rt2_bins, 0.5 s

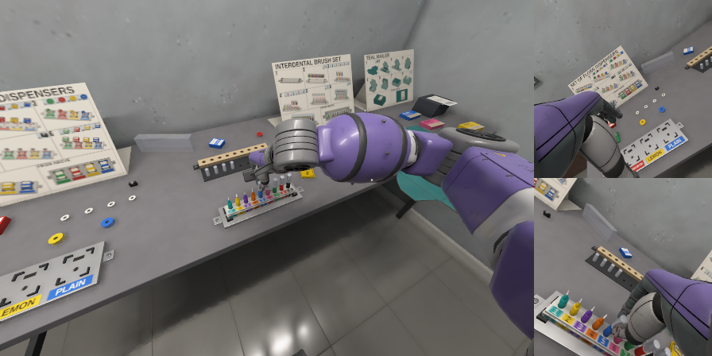R 494 -163 89, 5 1 -100, 100 -1 5, 1, tips 15 36 124, 16 58 126, 6 45 63, -10 43 55. L 379 358 322, 0 0 -100, -100 0 0, 96, tips 15 12 123, 21 -106 124, 4 -106 125, -13 -107 122. Base. Head -25 45. Camera 185 -35 441, 64 -31 -70, -43 -90 0

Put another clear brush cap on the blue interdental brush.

0 128 128 123 128 128 128 255 128 128 128 128 128 128 128 128 128 128 128 128 128 128 128 128 128 128 0 128 128 128 128 128 128 128 128 128 128 128 128 128 128 128 128 128
